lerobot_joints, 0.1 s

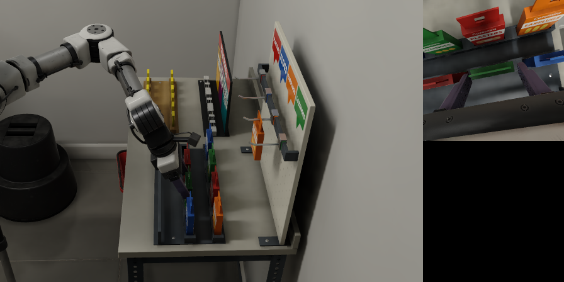R joints -49 94 92 121 -68 -79 -75, 742 -86 78, 42 -1 -91, 0 -100 1, 80. Torso joints 663. Base. Camera 677 -1064 971, 10 79 -61, 99 -8 6
{"j1.pos": -48.7, "j2.pos": 93.7, "j3.pos": 92.0, "j4.pos": 121.0, "j5.pos": -67.9, "j6.pos": -78.8, "j7.pos": -75.4, "grip.pos": 73, "t1.pos": 662.6, "forward.pos": 0.0, "left.pos": 0.0, "turn_left.pos": 0.0}

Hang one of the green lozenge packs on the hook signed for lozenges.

{"j1.pos": -48.4, "j2.pos": 93.2, "j3.pos": 92.6, "j4.pos": 120.5, "j5.pos": -67.2, "j6.pos": -78.5, "j7.pos": -75.4, "grip.pos": 73, "t1.pos": 662.6, "forward.pos": -0.1, "left.pos": 0.1, "turn_left.pos": 0.0}
